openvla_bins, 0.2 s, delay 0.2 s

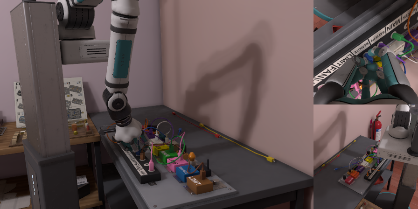R -77 175 1102, 24 78 58, 82 -48 30, 22, tips 0 11 130, 21 -6 146, -14 -19 85, -12 18 146, 15 8 111. Base. Camera 445, -4 -98 -19

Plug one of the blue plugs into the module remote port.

127 123 124 127 132 128 38 128 128 128 128 128 128 128 128 128 128 128 128 128 128 128 128 128 128
